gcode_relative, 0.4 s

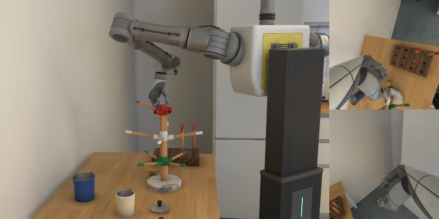R 465 -400 488, 5 64 -77, 100 -9 -1, 30, tips 15 28 134, 25 73 136, 7 74 135, -11 43 72. L 448 269 292, -64 -4 -77, -70 -37 61, 30, tips 15 -28 134, 25 -74 136, 7 -74 135, -11 -44 71. Base. Camera -1131 1135 647, 86 -47 -19, -48 -88 -2

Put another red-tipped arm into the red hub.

T1 G91 G1 X0.3 Y-0.4 Z-0.2
T2 G91 G1 X10.4 Y-65.3 Z-38.8 A1.8 B-15.5 C0.3 S30.5
